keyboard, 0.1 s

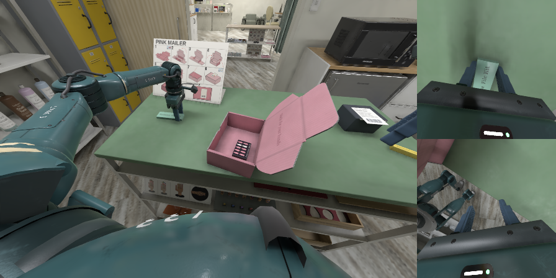R 398 204 216, -15 99 5, 82 10 56, 55. L -144 409 563, 0 100 0, -18 0 -98, 43. Base. Head 21 46. Camera 1285, 0 71 70, 100 0 0

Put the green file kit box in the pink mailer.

L> d3 r12 s2 q1 x10
